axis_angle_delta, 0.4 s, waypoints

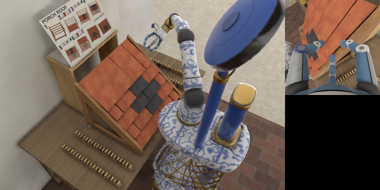R 515 -281 1082, 33 78 -53, 50 -62 -61, 48, tips 0 -33 147, 27 16 146, -27 16 146. Base. Camera -151 847 2173, 34 -53 -78, -85 -53 -1

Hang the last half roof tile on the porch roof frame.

position: -8.0 -0.5 5.6; rotation: 0.41 0.30 0.86 0.2; gripper: 6.0; thumb: 0.0 -0.5 0.0; index: 0.6 0.3 0.0; middle: -0.5 0.4 0.0
base: 0.0 0.0 0.0
